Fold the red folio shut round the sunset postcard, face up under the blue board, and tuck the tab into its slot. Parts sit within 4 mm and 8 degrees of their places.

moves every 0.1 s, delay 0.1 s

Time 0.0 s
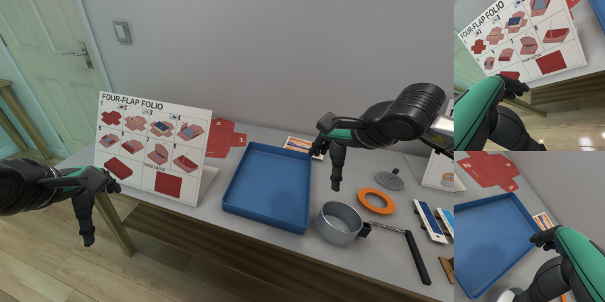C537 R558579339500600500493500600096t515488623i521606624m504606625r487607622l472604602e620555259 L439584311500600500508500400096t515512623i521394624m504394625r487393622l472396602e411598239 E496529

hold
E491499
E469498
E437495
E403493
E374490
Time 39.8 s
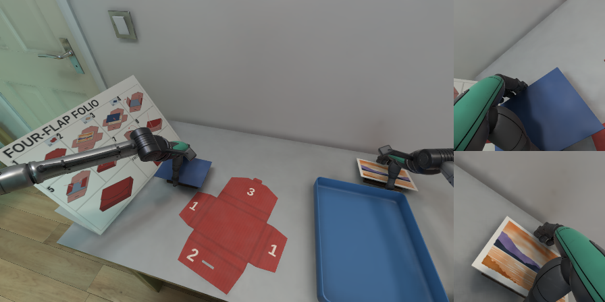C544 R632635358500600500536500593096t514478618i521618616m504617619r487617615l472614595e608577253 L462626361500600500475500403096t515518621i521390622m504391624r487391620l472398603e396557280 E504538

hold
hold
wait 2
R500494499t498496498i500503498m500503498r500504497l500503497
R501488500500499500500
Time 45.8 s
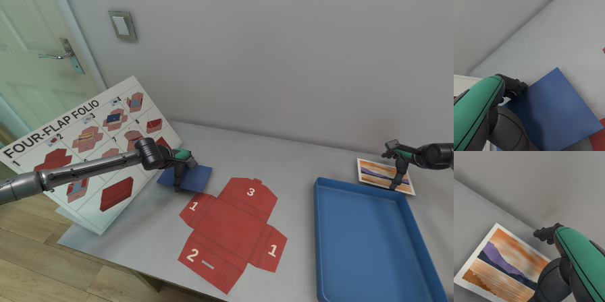C544 R635630360501600503536497593096t515475616i521618618m504619618r487620614l472615595e609575253 L462634362500600500475500403096t515518621i521391623m504391624r487391620l472398603e398560280 E504538

R500512500i501504497 Lt499500500i500499500m500499500
R499515500i500503497 Lt500501499i500499499m500499499r500499499l500499499
R499514500i500503497 Lt500502499i500498499m500498499r500498499l500498499
R500508500i500503497 Lt500502498i500496498m500497498r500496498l500497498
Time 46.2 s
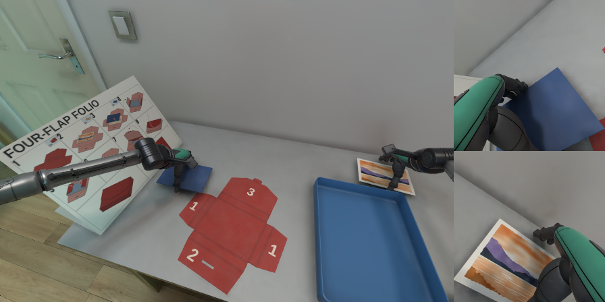C544 R634634360501600503536497593096t515475616i521618618m504619618r487620614l472615594e608576254 L462634361500600500475500403096t515519620i521391623m504390623r487391620l472398603e398560280 E504538

Ri500504497 Lt500503498i500494497m500496498r500496498l500496498
R500500500i500504497 Lt500506495i500487492m500491494r500491494l500492494
Ri500504497 Lt499505497i500491494r500493495l500491494
Ri500504497 Lt498503498i500492495m500495497l500492494
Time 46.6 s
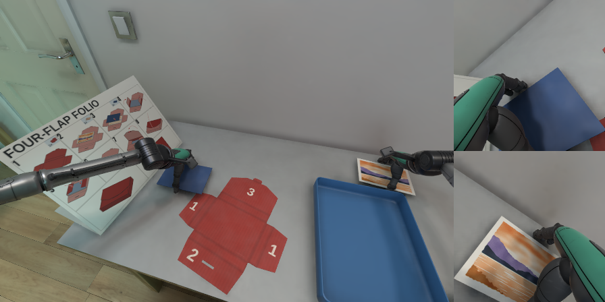C544 R634636360501600503536497593096t515475616i521618618m504619618r487620614l472615594e607576254 L462634362500600500475500403096t515525617i521386620m504383619r487383616l472391599e398560280 E504538

Rt500503502i500490505m500495503r500495503l500496503 Lt500500499i500496496
Rt500510505i500486506m500490506r500489506l500491507
Rt500512507m500487507r500487507l500489508 Ll500498498
Rm500489505r500489505 Li500499499l500499499
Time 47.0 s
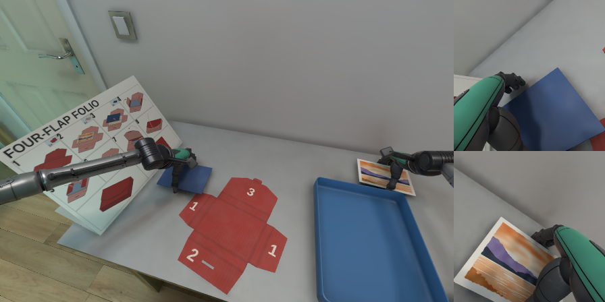C544 R634636360501600503536497593096t515479618i521609623m504613622r487613618l472608600e607576254 L462634362500600500475500403096t514525615i521381617m504380618r487380613l472385594e398560280 E504538

Rt500499498i500497501m500502498
Rr500502500
Rr500499501
Rt500501500
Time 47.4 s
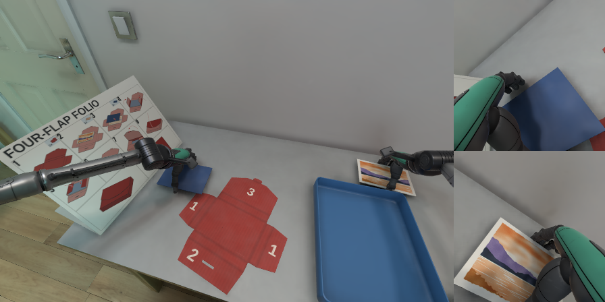C544 R634636360501600503536497593096t515478617i521607623m504612622r487608621l472603603e607576254 L462634362500600500475500403096t515525615i521381616m504380618r487380613l472384593e398560280 E504538

Rt500502501r500499500
hold
hold
Rr500499500
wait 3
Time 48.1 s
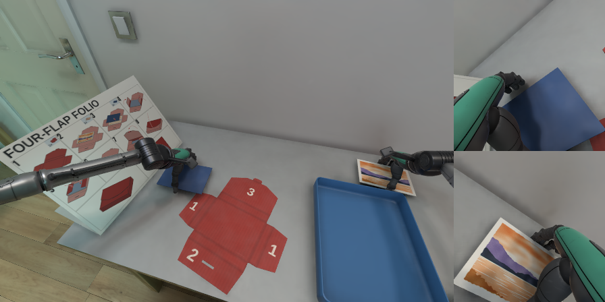C544 R634636360501600503536497593096t515478617i521607623m504613621r487606621l472603603e607576254 L462634362500600500475500403096t515525615i521381616m504380618r487380613l472384593e398560280 E504538

hold
R500497500
R500495500
R500492500
R500490500
R500487500
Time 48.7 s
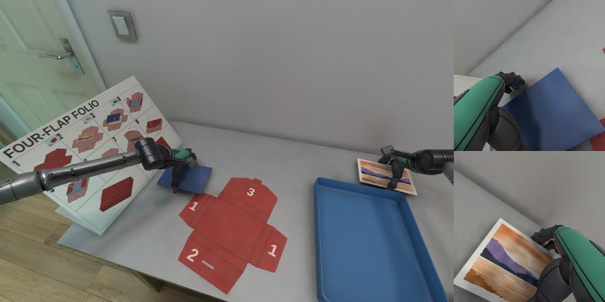C544 R634634360501600503536497593096t515478617i521607623m504613621r487606621l472603603e608576254 L462634362500600500475500403096t515525615i521381616m504380618r487380613l472384593e398560280 E504538

R500486500
R501490499
hold
R500499500
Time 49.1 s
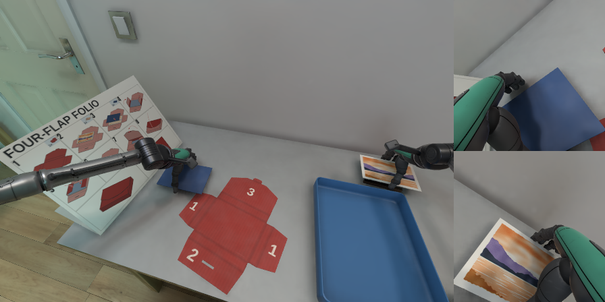C544 R635630360501600503536497593096t515478617i521607623m504613621r487606621l472603603e609575253 L462634362500600500475500403096t515525615i521381616m504380618r487380613l472384593e398560280 E504538

hold
R499497500
R499484499
R495470499
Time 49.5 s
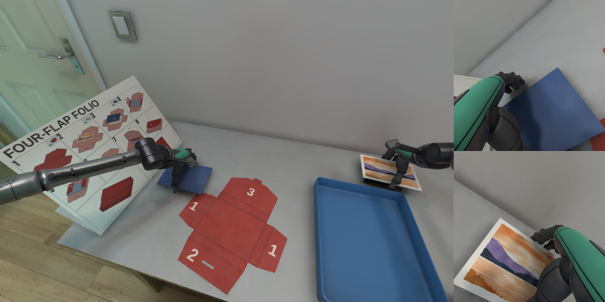C544 R634629360501600503536497593096t515478617i521607623m504613621r487606621l472603603e609575253 L462634361500600500475500403096t515525615i521381616m504380618r487380613l472384593e398560280 E504538

R479471496
R461483492500501500500
R451494489499502500500
R448496489
